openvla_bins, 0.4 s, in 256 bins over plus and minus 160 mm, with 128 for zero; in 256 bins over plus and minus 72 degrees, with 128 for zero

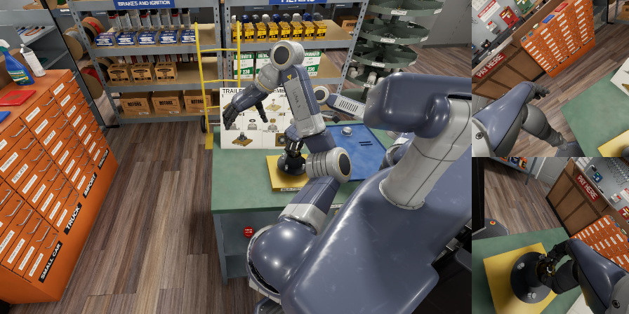R 248 -24 997, 2 73 69, -78 44 -45, 22, tips 16 28 124, 24 65 125, 5 66 125, -10 41 58, -21 41 53. L 34 -116 758, 9 67 73, 100 -5 -8, 96, tips 15 12 123, 21 -106 124, 4 -106 125, -13 -107 122, -28 -104 102. Base. Camera 813, -2 -73 -69

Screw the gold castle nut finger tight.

128 128 128 129 183 180 18 128 131 126 128 126 127 128 127 127 128 128 128 128 129 126 128 128 128 128 128 128 255 128 128 128 128 128 128 128 128 128 128 128 128 128 128 128 128 128 128
